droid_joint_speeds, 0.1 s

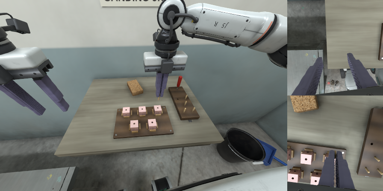R joints 109 36 -89 102 -73 98 -105, 430 -146 93, 0 -1 -100, -13 -99 1, 5. L joints 113 50 -85 110 113 -106 63, 389 218 138, 0 0 -100, 0 -100 0, 57. Torso joints 197. Base. Head -12 44. Camera 150 -17 369, 70 -15 -69, -21 -98 0

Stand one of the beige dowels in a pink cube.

[0.10, -0.70, -0.02, -0.28, 0.13, -0.11, 0.41, 1.00, 0.01, 0.00, 0.00, -0.01, 0.01, -0.01, 0.00, 0.55, -0.005, 0.000, 0.000, 0.00, 0.00, 0.00]
